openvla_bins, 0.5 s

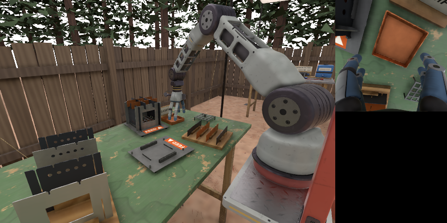R 60 18 1058, 2 95 32, 43 -30 85, 126, tips 18 -74 147, 18 74 147, -18 74 147, -18 -74 147. Camera 414, -2 -95 -32

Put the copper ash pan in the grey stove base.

118 128 141 130 191 150 255 128 128 128 128 128 128 128 128 128 128 128 128
